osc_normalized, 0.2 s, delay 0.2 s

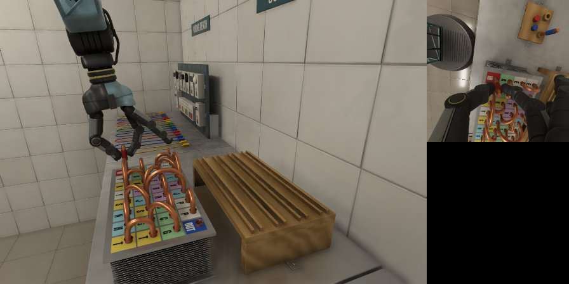R 481 7 161, 11 1 -99, 98 17 11, 10, tips 0 -17 176, 30 116 164, 0 16 178, -30 115 164. Camera 512 -628 382, 31 89 -32, 94 -33 -2

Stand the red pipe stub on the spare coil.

[0.000, 0.000, 0.000, 0.000, 0.000, 0.000, 0.78, 0.000, -0.018, 0.001, 0.000, 0.000, 0.000, 0.000, 0.019, 0.001, 0.000, 0.000, 0.000]
